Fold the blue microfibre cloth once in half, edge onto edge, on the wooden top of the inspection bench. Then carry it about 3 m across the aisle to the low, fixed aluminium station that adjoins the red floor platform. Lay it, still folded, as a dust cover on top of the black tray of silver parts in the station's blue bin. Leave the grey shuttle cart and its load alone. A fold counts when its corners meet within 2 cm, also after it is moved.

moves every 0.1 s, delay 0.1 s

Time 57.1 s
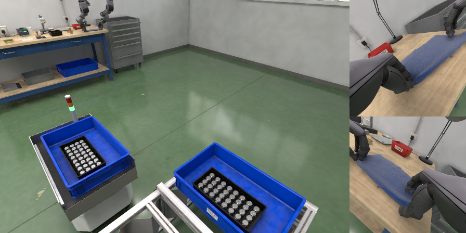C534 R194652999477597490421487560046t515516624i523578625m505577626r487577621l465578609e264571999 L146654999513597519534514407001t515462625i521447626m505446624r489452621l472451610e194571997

R500504500
R501503500
R501503499
R500503499
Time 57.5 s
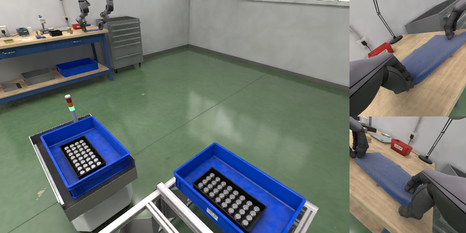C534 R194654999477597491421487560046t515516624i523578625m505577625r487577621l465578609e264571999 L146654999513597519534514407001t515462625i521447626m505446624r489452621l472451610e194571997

R500503499t500501501i500498500m500498500r500499500l501497500
Rt500504501i500495500m500495500r500495500l501494500
R501503499m500495500
Rt499505500i500495500m500495500r500495500l501494500
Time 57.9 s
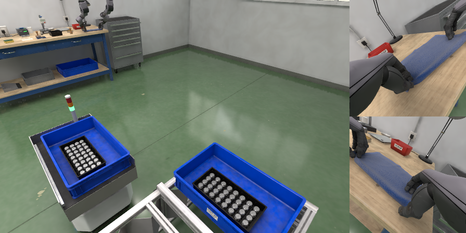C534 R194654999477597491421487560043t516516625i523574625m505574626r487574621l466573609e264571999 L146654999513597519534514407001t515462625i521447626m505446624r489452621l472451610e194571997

Rt499506500i500495500m500495500r500496500l501495500
R500502498i500495500m500494500r500496500l501495500
Rt499506500i500495500m500494500r500496500l501495500
Rt500506500i500495500m500494500r500496500l501496500
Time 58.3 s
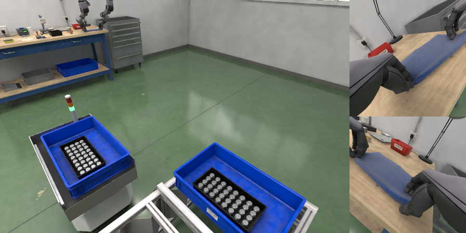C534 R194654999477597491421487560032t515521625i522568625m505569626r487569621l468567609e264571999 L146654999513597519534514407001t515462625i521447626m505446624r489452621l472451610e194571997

Rt500506500i500495500m500494500r500496500l501496500
R502503498500500500500t500506500i500495500m500494500r500496500l501496500
Rt500507499i500495500m500493499r500496500l501496500
Rt500506499i500495500m500493499r500496500l501496500
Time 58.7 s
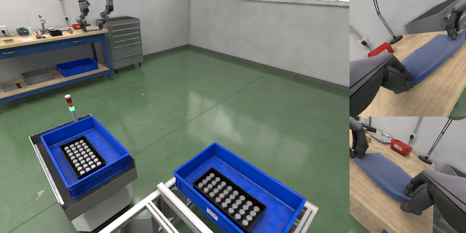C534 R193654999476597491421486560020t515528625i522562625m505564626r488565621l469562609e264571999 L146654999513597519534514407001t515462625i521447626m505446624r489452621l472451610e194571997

R502504498t500506500i499495500m500493499r500496500l501496500
Ri499494500r500496500l501496500
R502503498t500504500i499494500m500500499r500496500l501496500
Rt500506500i499494500r500496500l501496500
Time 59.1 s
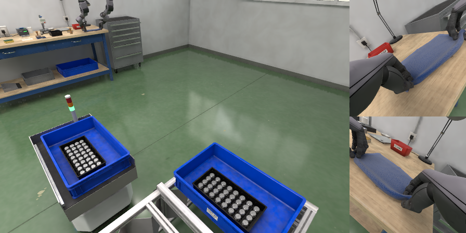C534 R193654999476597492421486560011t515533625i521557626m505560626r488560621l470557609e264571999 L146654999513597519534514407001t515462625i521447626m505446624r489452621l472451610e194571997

Rt500506499i499493499r500496500l501496500
Rt500507499i499492498r500495500l501496500
Ri499494498m500501500l501495500
Rt501512497i499492497m500499500r501493500l500499500
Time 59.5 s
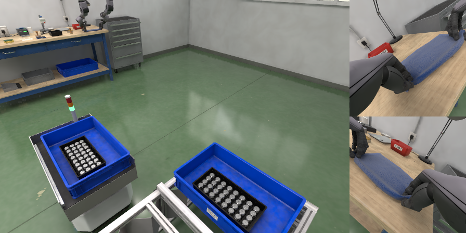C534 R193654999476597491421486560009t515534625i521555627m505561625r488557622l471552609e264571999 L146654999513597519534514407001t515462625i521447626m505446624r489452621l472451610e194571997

R502504498t502520493i499487495m500496499
Rt503526489i499483493m500494498r500494498l500501500
R503504497t502526489
Rr500496498
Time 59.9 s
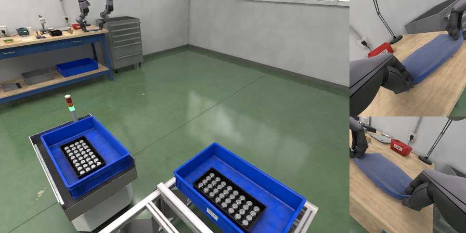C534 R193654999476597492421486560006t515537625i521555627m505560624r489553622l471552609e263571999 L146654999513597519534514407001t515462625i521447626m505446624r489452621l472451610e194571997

Rr500498499
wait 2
R502496498499500500500 L501496498
R502489499499499501500 L500488499501500499500
R499481502499498501500 L498480502502500499500
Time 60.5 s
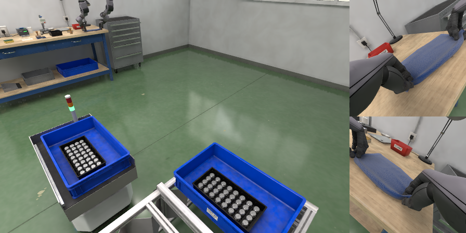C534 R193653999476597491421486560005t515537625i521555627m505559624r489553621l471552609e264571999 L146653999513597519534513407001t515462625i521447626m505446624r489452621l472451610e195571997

R495473507499498502500 L495473506503501499500
R491467512499498502500 L491468510503501498500
R489465515499497502500 L488465513503500498500
R484464521499497503500 L484464518503500499500
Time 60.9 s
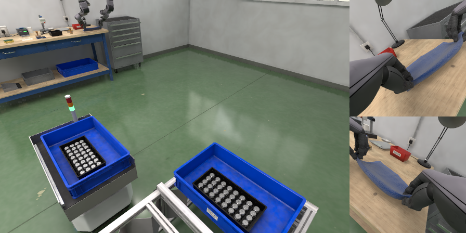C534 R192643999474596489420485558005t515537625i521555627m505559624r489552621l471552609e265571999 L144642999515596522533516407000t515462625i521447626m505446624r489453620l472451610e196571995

R482465524499497503500 L482465522504501499500
R480468527499497503500 L480468524504501498500
R478471527498497503500 L479471524503500498500
R479475527498497503500 L480475524503500498500
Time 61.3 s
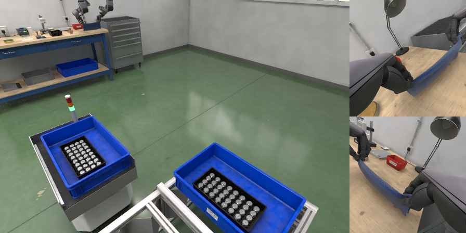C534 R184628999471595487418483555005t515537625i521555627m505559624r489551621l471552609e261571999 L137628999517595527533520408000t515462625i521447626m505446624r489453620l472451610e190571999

R481478525499497503500 L481478523503501499500
R485483520499497502500 L485483518503501499500
R487487516 L488487514
R491491512500499501500 L491491510502500499500
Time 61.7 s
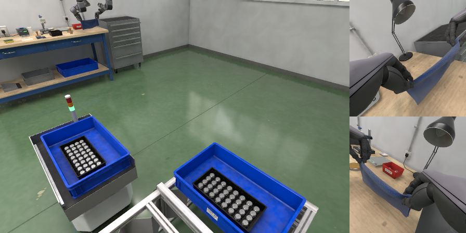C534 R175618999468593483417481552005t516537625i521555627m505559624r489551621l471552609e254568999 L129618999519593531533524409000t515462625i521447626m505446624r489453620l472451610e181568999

R494495507500499501500 L494495506
R498498503 L498498503
hold
hold
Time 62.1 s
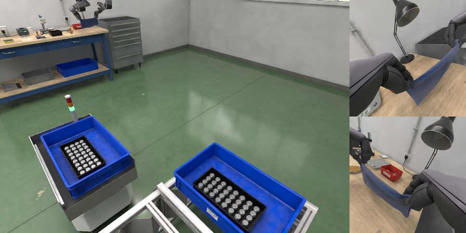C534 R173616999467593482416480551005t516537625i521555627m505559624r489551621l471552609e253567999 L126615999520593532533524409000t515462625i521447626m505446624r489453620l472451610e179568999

R500500500
hold
hold
hold
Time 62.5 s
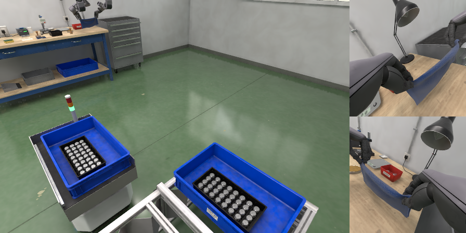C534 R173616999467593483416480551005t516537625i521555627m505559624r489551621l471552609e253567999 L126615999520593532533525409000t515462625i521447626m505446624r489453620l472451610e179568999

hold
hold
hold
B497500500
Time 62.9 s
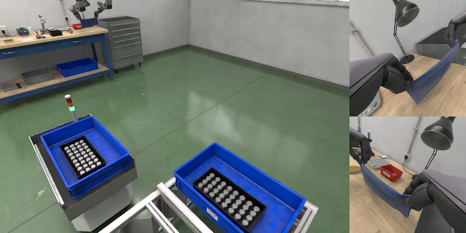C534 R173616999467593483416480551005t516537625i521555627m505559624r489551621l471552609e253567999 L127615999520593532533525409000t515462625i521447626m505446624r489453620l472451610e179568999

B488500501
B475499503
L501501498 B461499505
B450498506
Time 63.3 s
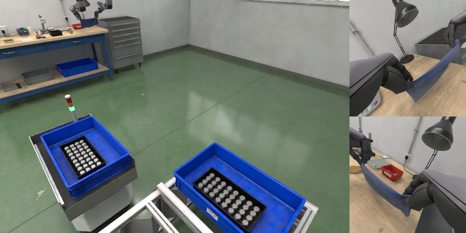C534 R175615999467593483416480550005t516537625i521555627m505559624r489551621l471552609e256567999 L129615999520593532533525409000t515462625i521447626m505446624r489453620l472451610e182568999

B442498507
B438498507
B438498507
B440498507
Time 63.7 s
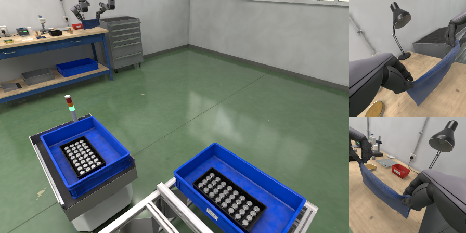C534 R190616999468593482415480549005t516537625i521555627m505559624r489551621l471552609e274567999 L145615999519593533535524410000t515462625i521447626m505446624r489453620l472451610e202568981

B448499506
B458499505
B469499504
B484499502
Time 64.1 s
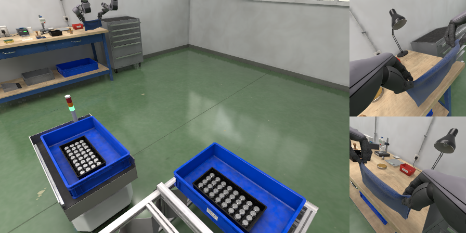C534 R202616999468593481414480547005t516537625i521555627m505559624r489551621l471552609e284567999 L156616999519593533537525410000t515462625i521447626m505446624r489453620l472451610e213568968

B493500501
B493502504
B483503509
B470505515
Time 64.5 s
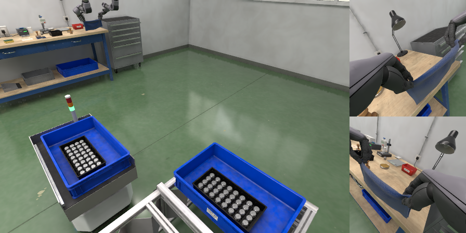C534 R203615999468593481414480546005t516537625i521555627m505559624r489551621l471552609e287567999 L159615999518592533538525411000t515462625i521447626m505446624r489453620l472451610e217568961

B460506519
B452507523
B445507527
B440508530
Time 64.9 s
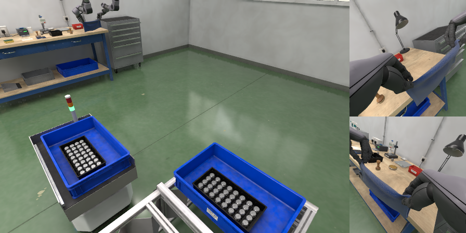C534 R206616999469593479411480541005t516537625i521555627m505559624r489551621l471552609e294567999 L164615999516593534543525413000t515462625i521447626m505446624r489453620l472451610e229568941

B435509532
B431510534
B430509535
B431509535
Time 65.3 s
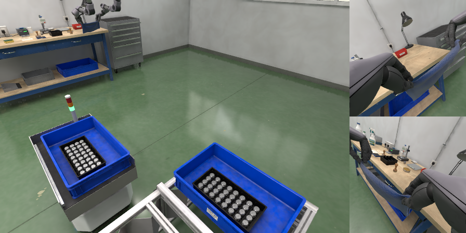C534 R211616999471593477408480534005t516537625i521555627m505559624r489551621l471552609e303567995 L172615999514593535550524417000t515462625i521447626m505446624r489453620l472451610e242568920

B432509534
B436509531
B440508529
B447507526
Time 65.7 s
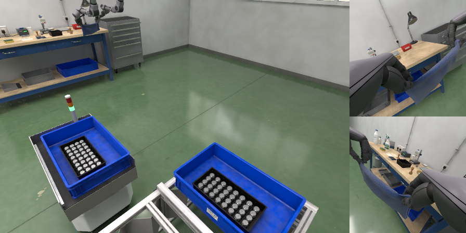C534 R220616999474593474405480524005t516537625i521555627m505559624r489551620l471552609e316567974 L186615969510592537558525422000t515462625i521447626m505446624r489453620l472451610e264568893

B454507523
B463506519
B471505515
B482503509
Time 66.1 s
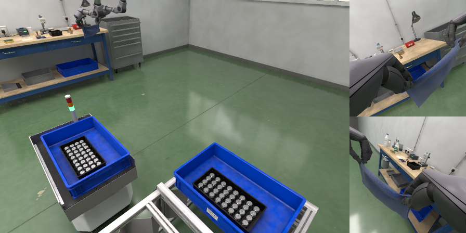C534 R229616994476593472404480517005t516537625i521555627m505559624r489551620l471552609e329567958 L198616943507593537564524427000t515462625i521447626m505446624r489453620l472451610e283568873

B492501504
B495502504
B490506509
B481512517
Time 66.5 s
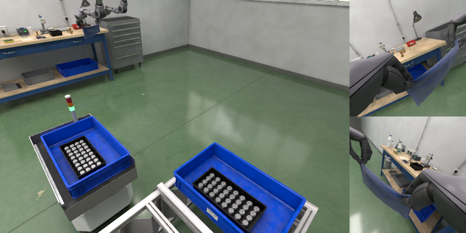C534 R230615991476593472403480515005t516537625i521555627m505559624r489551620l471552609e330567955 L200615939506592538565525428000t515462625i521447626m505446624r489453620l472451610e286568869

B471518525
B463523532
B456527538
B451530543
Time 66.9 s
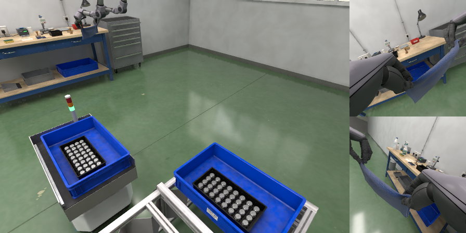C534 R230616968479593470402480508005t516537625i521555627m505559624r489551620l471552609e333567938 L205615914503593538571524434000t515462625i521447626m505446624r489453620l472451610e297568849

B446532547
B441534551
B441534552
B439536553
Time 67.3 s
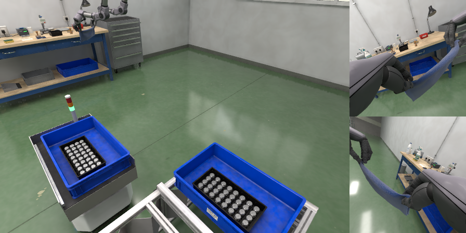C534 R235616928483593467402480494005t516537625i521555627m505559624r489551620l471552609e341567913 L217615871498592538579525444000t515462625i521447626m505446624r489453620l472451610e318568820

B441535552
B442534550
B447531547
B451529543
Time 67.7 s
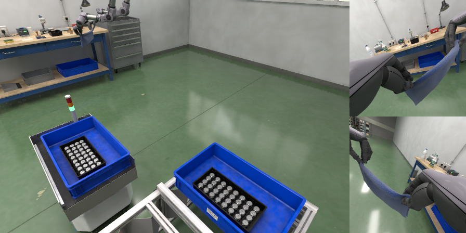C534 R246616888488593465404480479005t516537625i521555627m505559624r489551620l471552609e353567889 L237615829492592537587525457000t514462625i521447626m505446624r489453620l472451610e344568793

B457526538
B465521531
B472517525
B481512517
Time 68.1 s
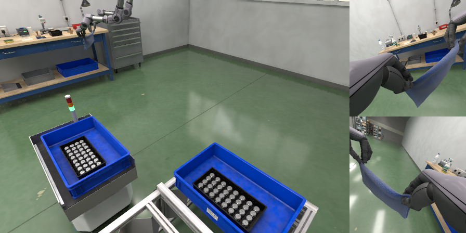C534 R257616860492593464407480469005t516537625i521555627m505559624r489551620l471552609e363567874 L255615800488592536591525466000t514461625i521447626m505446625r489453620l472451610e363568778

B490507509
B496504504
B496508507
B491516514
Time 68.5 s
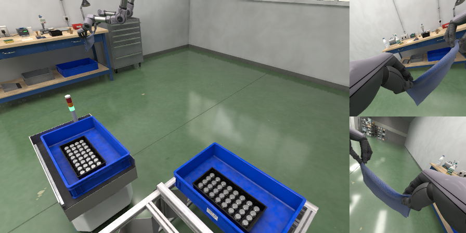C534 R260616853493593464408480467005t516537625i521555627m505559624r489551620l471552609e365567870 L260615794487592536592525469000t514461625i521447626m505446625r489453620l472451610e368568774

B485526522
B480534529
Lt504476490 B475542535
B471548541
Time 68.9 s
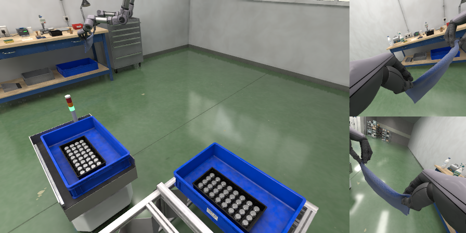C534 R265616832496593463410480460005t516537625i521555627m505559624r489551620l471552609e369567854 L269615772485592535594525475000t514461625i521447626m505445625r489453620l472451610e379568758

B468553545
B465556548
B464558550
B463559552
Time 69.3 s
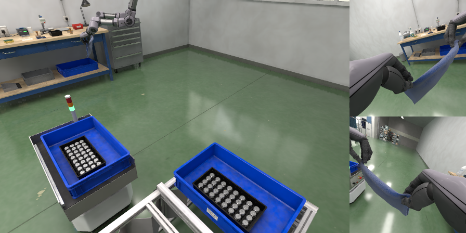C534 R280616790501593463417480449005t516537625i521555627m505559624r489551620l471552609e380567825 L291615732480593533596525488000t514461625i521447626m505445625r489453620l472451610e404568732

B463559552
B465557549
B467554547
B470549543
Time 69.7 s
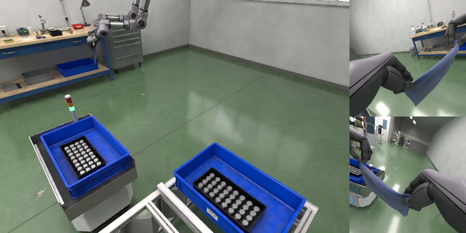C534 R302616747506593463425480437005t516538625i521555627m505559624r489551620l471552609e395567798 L322616691476593529597524502000t513461624i521447626m505445625r489453620l472451610e432568709

B472545539
B477538533
B482531527
B487523520
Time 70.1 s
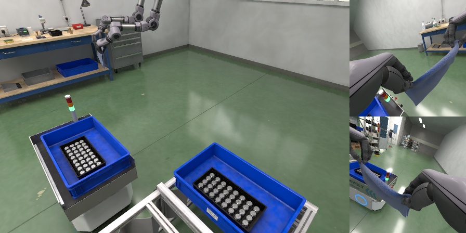C534 R321616721510593464432480430005t516538625i521555627m505559624r489551620l471552609e406567783 L346616667473593527596524512000t513461624i521447626m505445625r489453620l472451610e450568698

B492514512
B497506505
B499506504
B500514510
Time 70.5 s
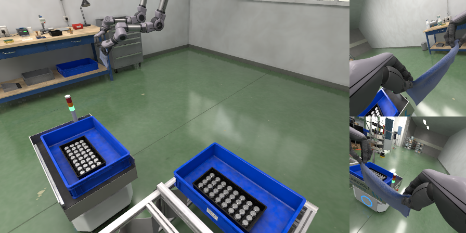C534 R329616711511593465435480427005t516538625i521555627m505559624r489551620l471552609e412567776 L356616658472592526596525516000t513461624i521447626m505445625r489453620l472451610e459568693

B499525518
B497536526
B496545532
B496552537
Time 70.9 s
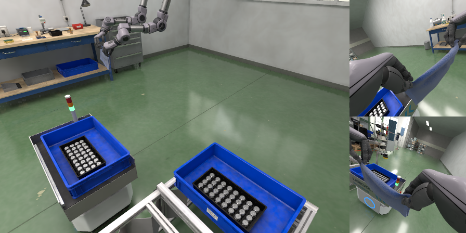C534 R335615696513593465439480424005t516538625i521555627m505559624r489551620l471552609e415567766 L365615645471592524595525521000t513461624i521447626m505445625r489453620l472451610e467568684

B495558542
B494563545
B494567548
Lt505476490 B494568549
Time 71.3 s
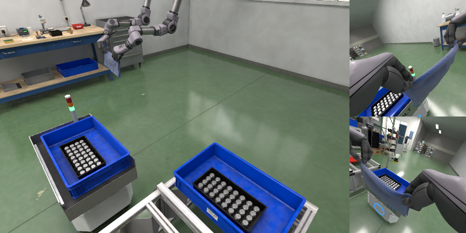C534 R357616660517593467448480417005t516538625i521555627m505559624r489551620l471552609e428567739 L393615613468592521591525532000t513461624i521447626m505445625r489453620l472451610e489568664

B494569550
B493569550
B494567549
B494562546
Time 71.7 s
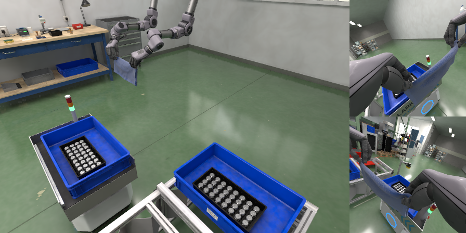C534 R393616615522593470463480409004t516538625i521555627m505559624r489551620l471552609e452567702 L437615575465593515585525547000t512461624i521447626m505444625r489453620l472451610e526568640

B495557542
B496551537
B497543531
B498533524
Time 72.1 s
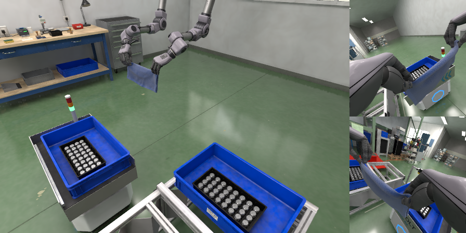C534 R423616588526593473474480406004t516538625i521555627m505559624r489551620l471552609e470567682 L471615553464593511579525556000t512461624i521447626m505444625r489453620l472451610e551568629

B498524517
B499514510
B501505504
B505505504
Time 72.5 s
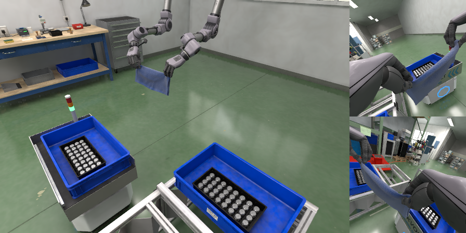C534 R435616579527593474478480405004t516538625i521555627m505559624r489551620l471552609e477567676 L485615546463592509576525560000t512461624i521447626m505444625r489453620l472451610e559568626

B510511508
B517520514
B523528519
B528534523
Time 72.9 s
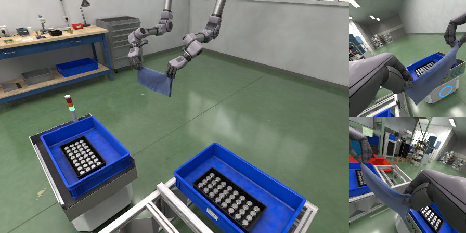C534 R439616571527593475480480404004t516538625i521555627m505559624r489551620l471552609e478567669 L489616540463592508575524562000t512461624i521447626m505444625r489453620l472451610e561568621

B532539527
B537544531
B534551533
B528557535
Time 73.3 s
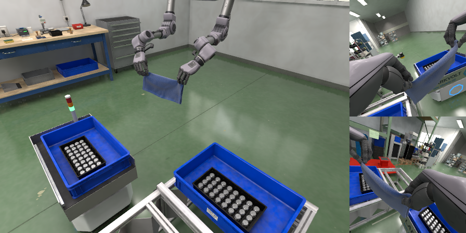C534 R454616544529593477488480403004t516538625i521555627m505559624r489551620l471552609e486567645 L507616516462592505570525567000t512461624i521447626m505444625r489453620l472451610e572568603

B524562537
B525564538
B528562538
B530561537
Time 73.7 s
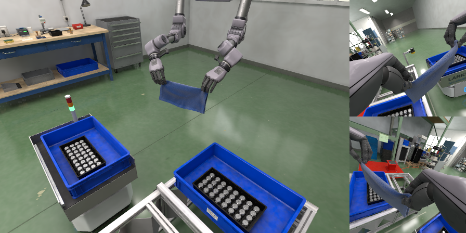C534 R489616509532593481499480402004t516538625i521555627m505559624r489551620l471552609e511567609 L544615488462592501561525575000t512461624i521447626m505444625r489453620l472451610e602568579

B531557536
B530553533
B529548530
B527543527
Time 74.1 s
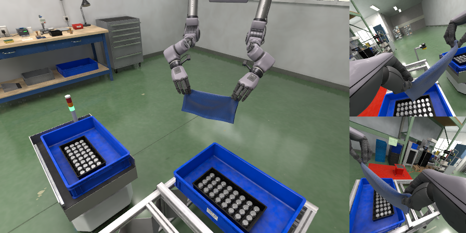C534 R517616484533593484508480402004t516538625i521555627m505559624r489551620l471552609e526567590 L574615468462592497554525580000t512461624i521447626m505444625r489453620l472451610e620568567

B521532524
B510515519
B502502514
B499498509
